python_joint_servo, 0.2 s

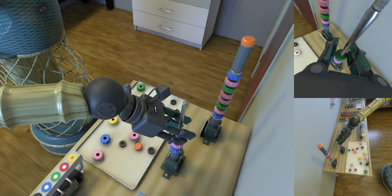R joints 97 53 76 97 81 32 15, 928 -221 206, 63 44 -64, 57 -82 0, 35. Torso joints 569. Camera 995 -513 663, -33 57 -75, 87 49 -2
arm.servo_j([1.687, 0.926, 1.328, 1.686, 1.414, 0.555, 0.266])
arm.gripper.move(0.035)
torso.move(0.569)

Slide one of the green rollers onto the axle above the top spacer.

arm.servo_j([1.671, 0.926, 1.321, 1.678, 1.431, 0.531, 0.231])
arm.gripper.move(0.047)
